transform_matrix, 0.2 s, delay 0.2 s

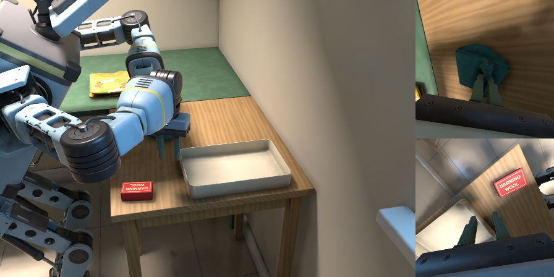R 428 -295 122, 0 0 -100, -90 44 0, 33. L 438 8 43, 18 41 -89, -34 -83 -45, 8. Base. Camera 294 -1253 756, 21 83 -52, 97 -25 0
right matrix: -0.441 -0.898 0.000 0.428 -0.898 0.441 -0.001 -0.295 0.001 0.000 -1.000 0.122; gripper: 0.033
left matrix: 0.924 -0.336 0.184 0.438 -0.383 -0.829 0.407 0.008 0.016 -0.446 -0.895 0.043; gripper: 0.008
base: 0.000 0.000 0.000

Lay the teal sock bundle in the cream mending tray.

right matrix: -0.439 -0.898 0.000 0.427 -0.898 0.439 -0.001 -0.294 0.001 0.000 -1.000 0.122; gripper: 0.102
left matrix: 0.924 -0.351 0.151 0.430 -0.382 -0.865 0.326 -0.008 0.016 -0.359 -0.933 0.070; gripper: 0.050
